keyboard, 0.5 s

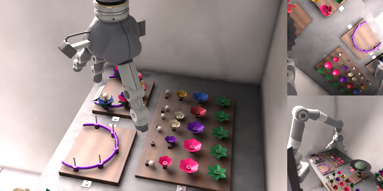R -55 433 565, 0 100 0, -54 0 84, 152, tips 0 -93 176, 30 124 157, 0 90 178, -30 124 157. Base. Camera 1565, 0 61 79, 100 0 0

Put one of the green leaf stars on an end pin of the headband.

> d29 f32 w7 e1 x28 thumb 0 17 0 middle 0 -20 -1
